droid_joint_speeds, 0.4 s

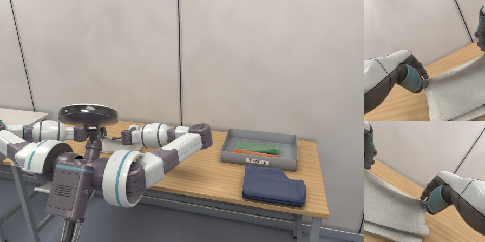R joints 130 28 -101 118 15 -78 100, 790 94 876, 54 13 -83, 83 9 55, 1, tips 22 49 151, 30 71 154, 6 70 154. L joints -37 106 64 129 12 -56 95, 768 319 881, 56 -1 -83, -82 -10 -56, 0, tips 23 -50 151, 30 -70 154, 6 -70 154. Torso joints 252. Base. Camera -904 -743 1799, 88 27 -40, 28 -96 -2

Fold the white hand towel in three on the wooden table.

[0.05, 0.00, 0.02, 0.06, 0.13, -0.08, -0.02, 1.00, 0.000, 0.000, 0.000, 0.000, 0.000, 0.000, 0.000, 0.000, 0.000, 0.06, -0.05, 0.00, 0.06, 0.13, -0.01, -0.08, 1.00, 0.000, 0.000, 0.000, 0.000, 0.000, 0.000, 0.000, 0.000, 0.000, 0.004, 0.000, 0.000, 0.000]
